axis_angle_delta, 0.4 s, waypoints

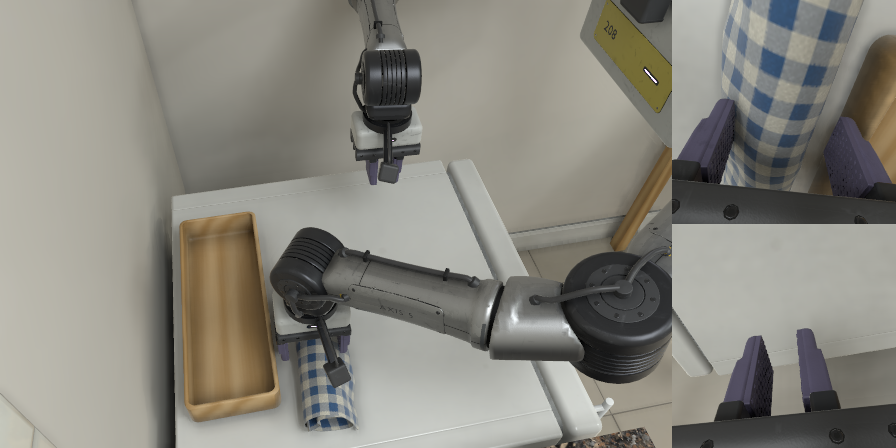R 482 50 143, 0 0 -100, 100 -3 0, 22. L 628 276 53, 0 0 -100, 100 -3 0, 70. Base. Camera 670 678 786, -12 -63 -77, -98 18 0

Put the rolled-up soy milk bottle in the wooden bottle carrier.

right position: 0.0 0.0 0.0
left position: 0.0 0.0 -2.3; rotation: -0.04 -1.00 0.00 11.7; gripper: 6.2
base: 0.0 0.0 0.0
